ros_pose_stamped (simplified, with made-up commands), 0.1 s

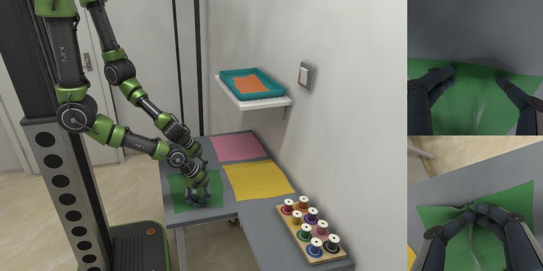R 387 -248 16, 0 0 -100, -98 20 0, 0, tips 0 -8 143, 12 9 145, -12 8 145. L 403 -51 17, 0 0 -100, 100 -1 0, 69, tips 0 44 145, 12 -43 146, -12 -42 146. Base. Camera 263 -1042 777, 17 85 -50, 98 -21 -3
right_pose: {position: {x: 0.3874, y: -0.2476, z: 0.0156}, orientation: {x: 0.634, y: -0.774, z: 0.000, w: 0.001}}
right_gripper: {position: 0.0000}
right_thumb: {thumb_x: 0.0000, thumb_y: -0.0076, thumb_z: 0.1426}
right_index: {index_x: 0.0115, index_y: 0.0086, index_z: 0.1449}
right_middle: {middle_x: -0.0115, middle_y: 0.0080, middle_z: 0.1450}
left_pose: {position: {x: 0.4031, y: -0.0505, z: 0.0168}, orientation: {x: -0.710, y: -0.704, z: 0.000, w: 0.002}}
left_gripper: {position: 0.0694}
left_thumb: {thumb_x: 0.0000, thumb_y: 0.0439, thumb_z: 0.1453}
left_index: {index_x: 0.0115, index_y: -0.0427, index_z: 0.1463}
left_middle: {middle_x: -0.0115, middle_y: -0.0423, middle_z: 0.1465}
base: {forward: 0.0000, left: 0.0000, turn_left: 0.000}

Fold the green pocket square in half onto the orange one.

right_pose: {position: {x: 0.3873, y: -0.2477, z: 0.0148}, orientation: {x: 0.634, y: -0.774, z: -0.001, w: 0.001}}
right_thumb: {thumb_x: 0.0000, thumb_y: -0.0033, thumb_z: 0.1408}
right_index: {index_x: 0.0115, index_y: 0.0038, index_z: 0.1438}
right_middle: {middle_x: -0.0115, middle_y: 0.0043, middle_z: 0.1436}
left_pose: {position: {x: 0.4030, y: -0.0509, z: 0.0156}, orientation: {x: -0.710, y: -0.705, z: -0.001, w: 0.001}}
left_gripper: {position: 0.0618}
left_thumb: {thumb_x: 0.0000, thumb_y: 0.0384, thumb_z: 0.1452}
left_index: {index_x: 0.0115, index_y: -0.0387, index_z: 0.1463}
left_middle: {middle_x: -0.0115, middle_y: -0.0383, middle_z: 0.1464}
base: {forward: 0.0000, left: -0.0001, turn_left: 0.000}
